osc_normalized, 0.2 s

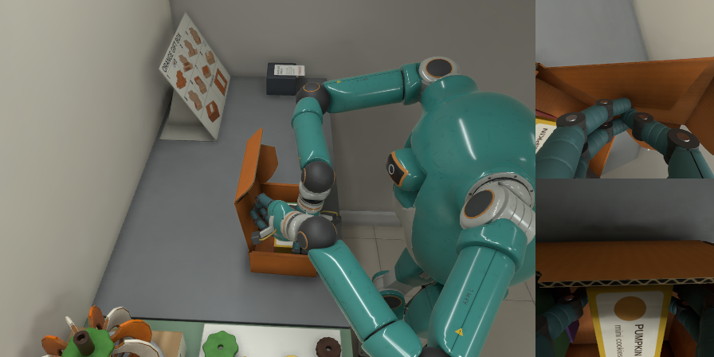R 400 91 22, 16 3 -99, 0 100 3, 73, tips 0 -45 146, 12 47 147, -12 45 146. L 496 109 163, 52 -70 -49, 30 -38 87, 0, tips 0 4 144, 12 -2 145, -12 -2 146. Base. Camera 442 827 920, 3 -74 -67, -100 -5 0

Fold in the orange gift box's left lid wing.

[0.000, 0.000, 0.000, 0.000, 0.000, 0.000, -0.14, 0.000, 0.000, 0.000, 0.000, 0.000, 0.000, 0.000, 0.000, 0.000, 0.000, 0.000, 0.000, 0.000, 0.000, 0.000, 1.00, 0.000, 0.008, -0.002, 0.000, 0.000, 0.000, 0.000, -0.006, -0.003, 0.000, 0.000, 0.000]
